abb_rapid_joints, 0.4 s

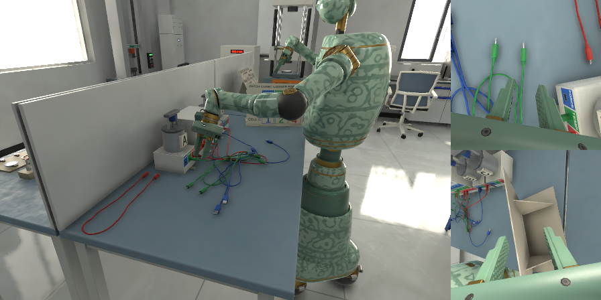R joints -15 68 51 106 -111 121 141, 352 -458 314, 35 55 -75, 26 -83 -49, 50. L joints 54 62 -56 91 82 -107 128, 495 490 104, 16 38 -91, 93 -37 1, 30. Torso joints 385. Base. Camera 148 1288 499, 27 -87 -40, -95 -30 1
T_ROB_R: MoveAbsJ [-14.8,67.9,51.3,106.4,-111.1,120.7,141.0], vmax, fine, tool0;
T_ROB_R: g_MoveTo 50.2;
T_ROB_L: MoveAbsJ [54.2,61.8,-56.4,91.5,81.6,-106.8,127.9], vmax, fine, tool0;
T_ROB_L: g_MoveTo 30.3;
Set_torso [385.2];
Set_base [0.0,0.0,0.0];

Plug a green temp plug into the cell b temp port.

T_ROB_L: MoveAbsJ [54.4,56.4,-55.3,72.4,75.4,-98.4,121.4], vmax, fine, tool0;
